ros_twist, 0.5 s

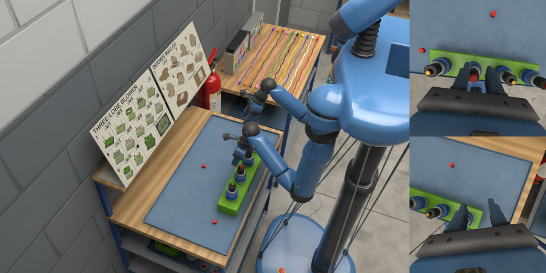R 463 -162 228, 38 19 -90, 46 -89 0, 47. L 412 88 197, 24 -1 -97, -3 -100 1, 37. Base. Camera 41 1214 1557, 30 -63 -71, -91 -41 -2

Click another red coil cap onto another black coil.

right_twist: {linear: {x: 0.000, y: 0.000, z: 0.000}, angular: {x: 0.00, y: 0.00, z: 0.00}}
right_gripper: {position: 0.047}
left_twist: {linear: {x: 0.180, y: -0.044, z: -0.121}, angular: {x: 0.00, y: 0.00, z: 0.00}}
left_gripper: {position: 0.037}
cmd_vel: {linear: {x: 0.000, y: 0.000}, angular: {z: 0.000}}
